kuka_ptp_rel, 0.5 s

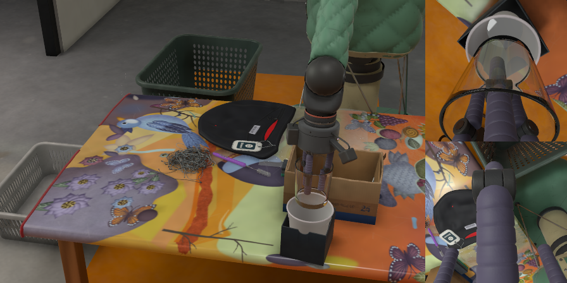R joints -28 40 28 82 -26 43 49, 488 84 364, 0 0 -100, 0 -100 0, 102. L joints 84 62 -3 58 -1 37 -105, 106 842 175, 4 9 -100, -34 -93 -10, 27. Torso joints 61. Camera 89 1909 911, 18 -84 -51, -98 -20 -2

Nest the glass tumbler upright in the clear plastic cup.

L: PTP_REL {A1 0.14, A2 10.64, A3 -0.81, A4 -10.55, A5 0.10, A6 0.72, A7 -0.21}
L: GRIP(41.7)
